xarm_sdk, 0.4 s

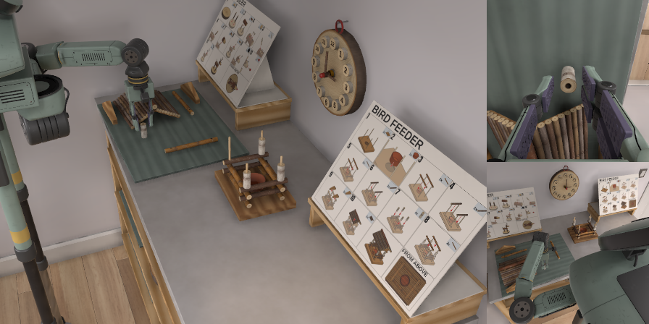R 526 193 68, 0 0 -100, -100 0 0, 35. Base. Camera 233 -1357 982, 32 76 -57, 92 -38 1
arm.set_servo_cartesian([525.9, 193.0, 67.6, 179.9, 0.0, -89.9])
arm.set_gripper_position(248)
base.move(0.0, 0.0, 0.0)

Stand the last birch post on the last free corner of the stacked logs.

arm.set_servo_cartesian([525.4, 193.3, 54.5, 179.9, 0.1, -89.9])
base.move(0.0, 0.1, 0.0)
